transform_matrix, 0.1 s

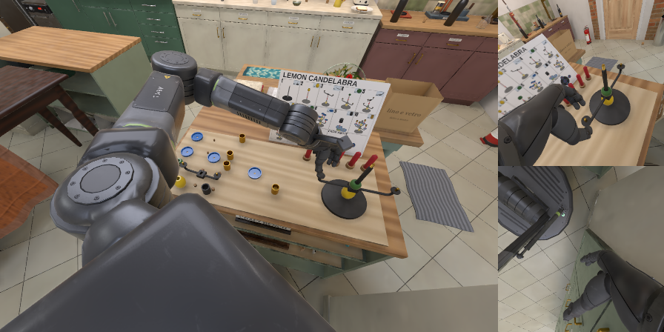R 38 -295 735, -86 -17 -48, 50 -9 -86, 96, tips 15 -12 123, 24 105 124, 6 106 125, -10 40 66, -21 39 60. L 451 114 1008, -2 -31 -95, -100 8 0, 44, tips 15 -17 124, 24 -76 125, 6 -76 125, -10 -40 65, -21 -39 59. Base. Head 44 53. Camera 43 52 1466, 43 42 -80, 69 -72 0
right matrix: -0.100 0.504 -0.858 0.038 0.981 -0.095 -0.170 -0.295 -0.167 -0.859 -0.484 0.735; gripper: 0.096; thumb: 0.015 -0.012 0.123; index: 0.024 0.105 0.124; middle: 0.006 0.106 0.125; ring: -0.010 0.040 0.066; little: -0.021 0.039 0.060
left matrix: -0.079 -0.997 -0.025 0.451 -0.949 0.083 -0.305 0.114 0.306 -0.001 -0.952 1.008; gripper: 0.044; thumb: 0.015 -0.017 0.124; index: 0.024 -0.076 0.125; middle: 0.006 -0.076 0.125; ring: -0.010 -0.040 0.065; little: -0.021 -0.039 0.059
base: 0.000 0.000 0.000
head: 0.767 0.928

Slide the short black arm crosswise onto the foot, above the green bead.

right matrix: -0.101 0.504 -0.858 0.038 0.981 -0.095 -0.171 -0.296 -0.168 -0.859 -0.484 0.735; index: 0.023 0.106 0.124; little: -0.022 0.039 0.061
left matrix: -0.245 -0.967 -0.069 0.437 -0.926 0.255 -0.280 0.139 0.288 -0.005 -0.958 1.004; thumb: 0.015 -0.018 0.124
